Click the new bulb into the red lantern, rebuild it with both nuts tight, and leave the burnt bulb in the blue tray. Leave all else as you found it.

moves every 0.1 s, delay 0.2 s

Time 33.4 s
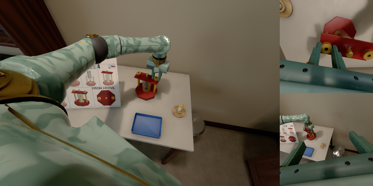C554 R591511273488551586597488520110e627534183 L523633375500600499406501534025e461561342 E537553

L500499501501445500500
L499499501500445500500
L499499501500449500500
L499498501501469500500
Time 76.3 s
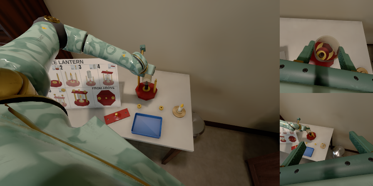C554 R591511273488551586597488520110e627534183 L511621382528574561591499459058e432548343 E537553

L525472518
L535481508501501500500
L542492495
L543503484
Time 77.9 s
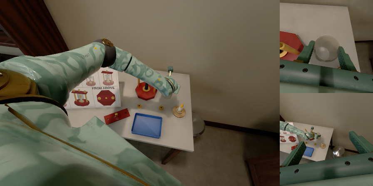C554 R591511273488551585597488520110e627534183 L545646369529574560590500457058e468564339 E537553

L499507500
hold
hold
hold
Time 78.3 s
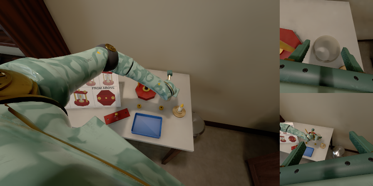C554 R591511273488551585597488520110e627534183 L545650369530574560590500456080e470567338 E537553

hold
L499490498
L497480495
L494478492
L490482489500499500462
L480489483
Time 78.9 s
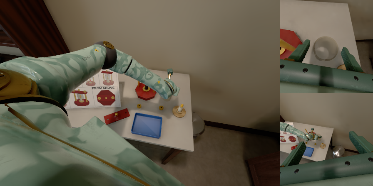C554 R591511273488551585597488520110e627534183 L544646368530574560590500456080e468565339 E537553

L469495478
L460499483500499500500
L454502492
L455505505499499501500e464493501
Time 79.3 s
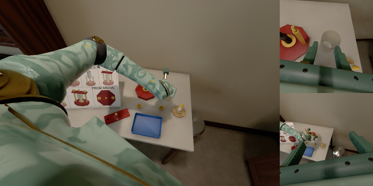C554 R591511273488551585597488520110e627534183 L536640360529574560590500457042e459562341 E537553

L458509517e468491500
L466514526499499500500e475494499
L473517530
L481515526500499501500
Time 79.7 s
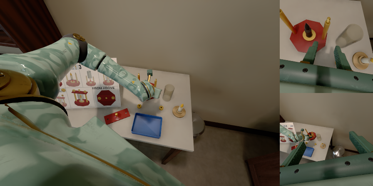C554 R591511273488550586597488520110e627534183 L517643362528575560591500458042e443560342 E537553

L487511518
L494505509
hold
hold
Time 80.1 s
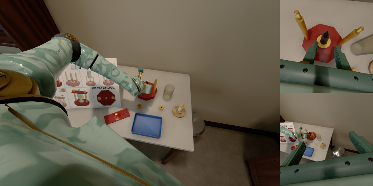C554 R591511273488551585597488520110e627534183 L508649373527575560591500459042e439560341 E537553

hold
hold
L503506505
L505512510499500500500
L506514513
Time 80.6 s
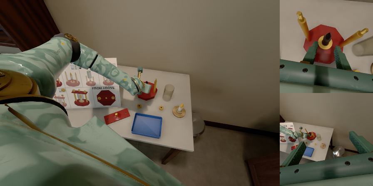C554 R591511273488551585597488520110e627534183 L507650374527575560591500459042e438560341 E537553

L505514514
L505513513
L504511510
L502507506
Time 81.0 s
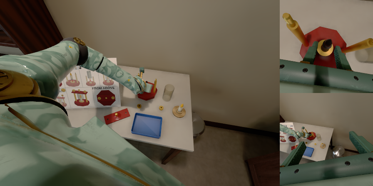C554 R591511273488551585597488520110e627534183 L510656380527576559591500459042e444563341 E537553

hold
hold
L500499499500500500460
L500499500500500500460
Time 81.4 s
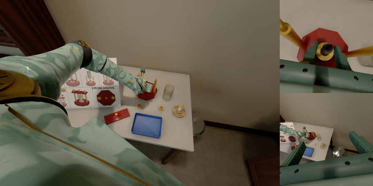C554 R591511273488551585597488520110e627534183 L511659382527576559591500459042e447565340 E537553

L500499500500500500473
hold
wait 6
L500489500
L500479499
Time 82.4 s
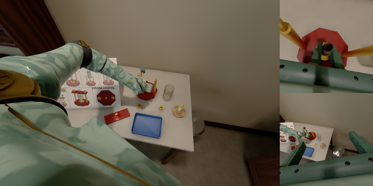C554 R591511273488551585597488520110e627534183 L511659382527576559591500459020e447565340 E537553

L500475490500502499500
L500478478500504500500
L501484464500507500500
L502491452500510500500e487497499
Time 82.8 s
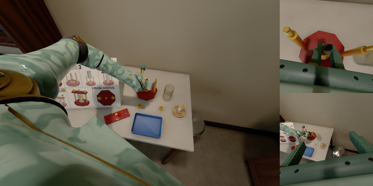C554 R591511273488551586597488520110e627534183 L511652380528576559591499458020e443561342 E537553

L501498446500511500500e490503497
L501503445500512500500e493508496
L502506444500512499500e497512495
L502508445500511499500
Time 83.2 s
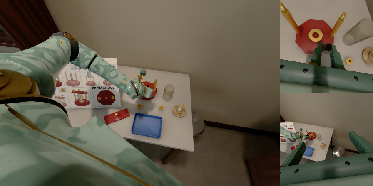C554 R591511273488551585597488520110e627534183 L511647361535576555585500447020e437560341 E537553

L501509445500511500500
L501508447500511500500
L501506457500509500500
L501505470500506500500
